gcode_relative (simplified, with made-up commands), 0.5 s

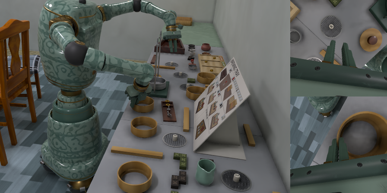R 469 -311 32, -28 27 -92, 71 71 -1, 4. L 598 261 154, 22 -31 -92, -82 -57 0, 18. Base. Camera 701 -1390 618, -15 89 -44, 98 18 4

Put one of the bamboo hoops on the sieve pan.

T1 G91 G1 X-15.0 Y16.6 Z56.0 A0.0 B0.0 C-5.1 S0.0
